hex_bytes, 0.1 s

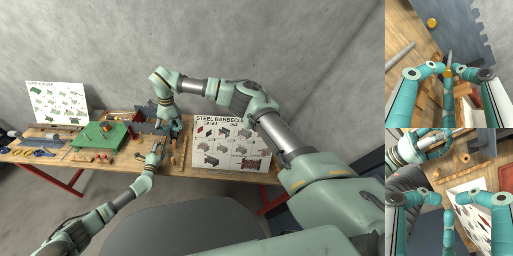R -100 452 432, 0 100 1, 84 0 55, 24, tips 0 -20 132, 17 10 133, -17 10 132. L -195 641 477, 11 7 99, 1 -100 7, 11, tips 0 11 146, 12 -8 145, -12 -8 145. Base. Camera 1522, 0 72 69, 100 0 0

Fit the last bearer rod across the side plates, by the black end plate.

800800800800800800D46800800800800800800800800800800808855800800800E05800800800800800800800800800800800800
